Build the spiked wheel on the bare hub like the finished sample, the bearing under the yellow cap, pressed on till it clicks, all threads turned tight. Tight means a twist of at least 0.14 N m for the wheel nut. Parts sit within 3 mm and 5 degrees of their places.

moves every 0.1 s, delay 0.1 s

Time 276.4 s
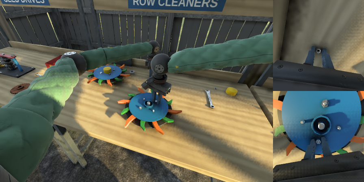C540 R521618371500600500425500566019e629524319 L522632458500600500486500401021e418570384

R500498499500445500500
R501499499500444500500e501515503
R501499498500445500500
R501498498500445500500
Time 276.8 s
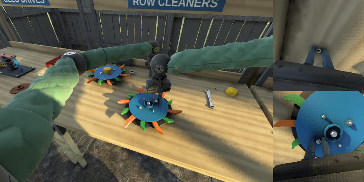C540 R521619371500600500402500478019e630528319 L522632458500600500486500401021e418570384

R501498499500445501500e501512502
R500499499500444501500
R500499499500445500500
R500499498500444500500
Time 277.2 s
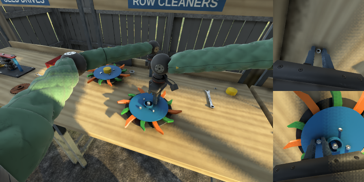C540 R521618371500600500450500413019e631531319 L522632458500600500486500401021e418570384

R500498499500445500500e501511502
R501499499500444500500
R500498499500444500500e500509502
R500499498500444500500
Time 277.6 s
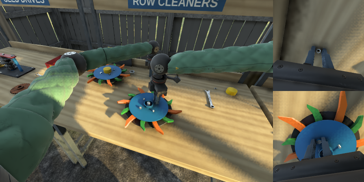C540 R521619371500600500531500405019e632535320 L522632458500600500486500401021e418570384

R500498498500445500500
R501499499500444500500e502510501
R501499499500445500500
R500498499500446500500
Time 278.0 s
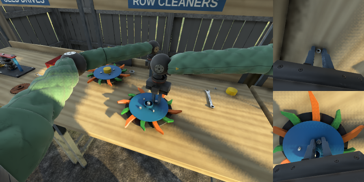C540 R521619371500600500592500460019e632537320 L522632458500600500486500401021e418570384

R500499499500444500500e500511502
R501499499500457500500
R501499498500480500500
R500498498500495500500
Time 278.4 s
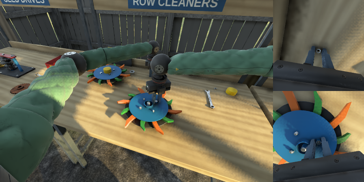C540 R521619371500600500594500534019e633539320 L522632458500600500486500401021e418570384

hold
hold
R501499499500500500481
hold
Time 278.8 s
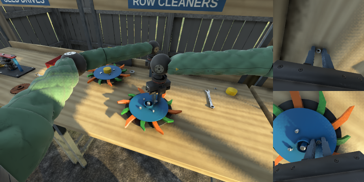C540 R520619371500600500592500538019e633539320 L522632458500600500486500401021e418570384

hold
hold
R501499499500512500500
R501499499500534500500e499501501
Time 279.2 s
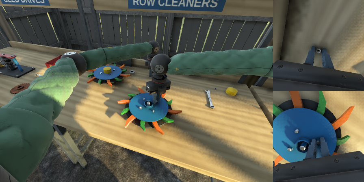C540 R521619371500600500593500536013e633540320 L522632458500600500486500401021e418570384

R500499499500549500500
R500499499501554500500
R500499499501554500500e499499501
R500499499500554500500
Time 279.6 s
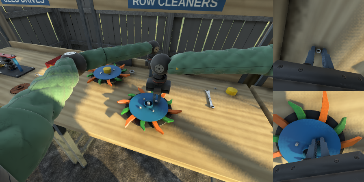C540 R521618371500600500594500466012e632538320 L522632458500600500486500401021e418570384

R500499499500554500500
R500498499501554500500e499500501
R500498499501554500500e498497501
R500498499501553500500
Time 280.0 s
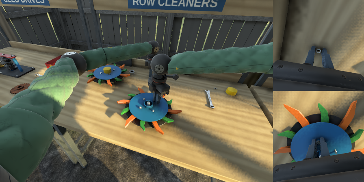C540 R521619371501600500549500413012e632536320 L522632458500600500486500401021e418570384

R499498499501553500500e497498502
R499498499501554500500
R499498500501555501500e496498502
R499498500501554501500
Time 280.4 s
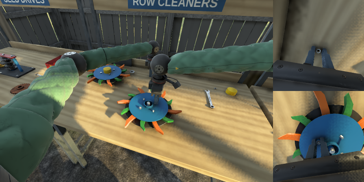C540 R521619371501600500470500405012e631533320 L522632458500600500486500401021e418570384

R500498500501554500500e498497501
R500498500501554500500
R500498500501554500500e496496502
R500498501501555500500
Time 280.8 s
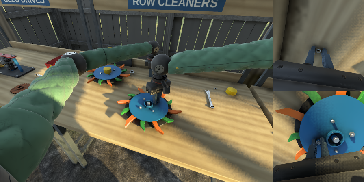C539 R521619371500600500406500465012e630530319 L522632458500600500486500401021e418570384

R500498501501555500500e495495502
R500498501501553500500
R500498501501553500500
R501498501501555500500e494494502
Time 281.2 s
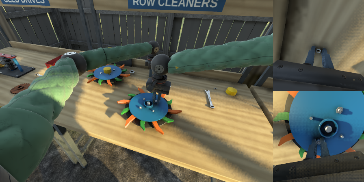C539 R520619371500600500406500534012e629526319 L522632458500600500486500401021e418570384

R501498501501555500500
R501498500500554500500
R501498500500545500500e494495502
R501498500500531499500
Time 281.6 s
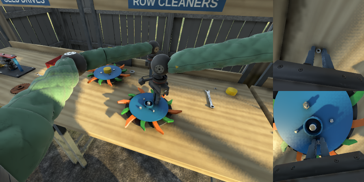C539 R520619371499600500470500595012e628522319 L522632458500600500486500401021e419570384

R501498500501516499510
R501498500501506500507
hold
hold
